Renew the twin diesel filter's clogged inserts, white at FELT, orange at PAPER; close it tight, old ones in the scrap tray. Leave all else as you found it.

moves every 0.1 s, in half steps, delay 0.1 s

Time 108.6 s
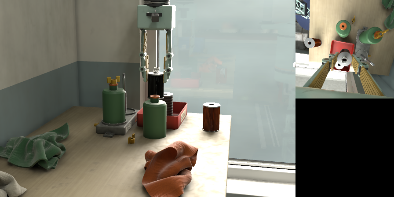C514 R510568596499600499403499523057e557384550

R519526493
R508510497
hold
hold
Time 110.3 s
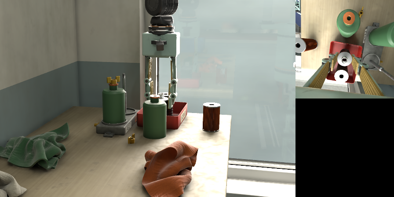C514 R513588595500600500403500523057e550398558

R500502500500500500512
hold
hold
hold
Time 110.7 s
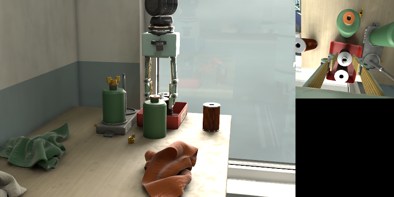C514 R513589595500600499403500523068e550398558

R500498500
R501484497
R502468496
R502460496
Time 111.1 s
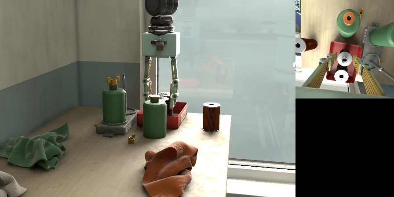C514 R513588595500600499403500523069e550397558

R501466497
R501478497
R500486500
hold
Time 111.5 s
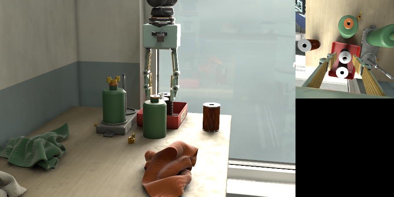C514 R513581594500600500403500523069e553392555

hold
hold
R500500500500500500460
R502498499500500500460
